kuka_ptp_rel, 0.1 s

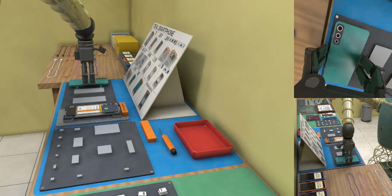R joints 123 -15 61 77 -47 -67 77, 650 368 24, 1 0 -100, -6 -100 0, 87. Torso joints 420. Camera 603 -649 359, 28 88 -39, 96 -29 2

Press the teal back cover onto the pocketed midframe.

; hold
